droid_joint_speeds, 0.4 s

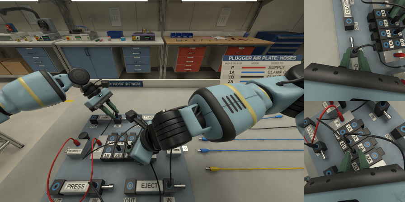R joints 130 21 -102 127 68 -50 46, 379 67 64, 19 54 -82, 94 -34 -1, 23. L joints 116 44 -88 84 121 -78 -75, 546 175 62, -20 -55 -81, -94 35 -1, 23. Torso joints 369. Base. Head -1 41. Camera 212 -1 429, 76 -1 -65, -1 -100 0

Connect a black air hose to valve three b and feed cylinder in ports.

[0.33, 0.20, 0.14, 0.15, 0.53, -0.11, -0.22, 0.79, 0.22, 0.04, 0.07, -0.06, 0.01, -0.27, 0.09, 0.79, -0.004, 0.000, 0.000, 0.000, 0.00, 0.00]
